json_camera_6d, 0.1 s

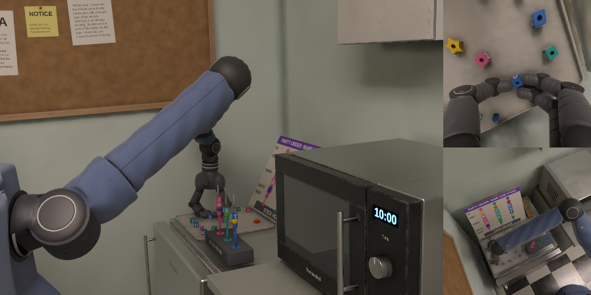R -42 253 1900, 0 98 21, -97 -5 23, 7, tips 0 -17 159, 15 15 160, -15 9 159. Base. Camera 597, -5 -98 -18
{"arm": {"position": [-0.042, 0.253, 1.900], "rotation": [-0.239, 0.200, -0.950, -0.971, -0.051, 0.234], "gripper": 0.007, "thumb": [0.000, -0.017, 0.159], "index": [0.015, 0.015, 0.160], "middle": [-0.015, 0.009, 0.159]}, "base": [0.000, 0.000, 0.000]}

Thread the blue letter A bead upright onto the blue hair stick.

{"arm": {"position": [-0.042, 0.252, 1.900], "rotation": [-0.239, 0.200, -0.950, -0.971, -0.052, 0.233], "gripper": 0.003, "thumb": [0.000, -0.015, 0.157], "index": [0.015, 0.013, 0.159], "middle": [-0.015, 0.009, 0.159]}, "base": [0.000, 0.000, 0.000]}
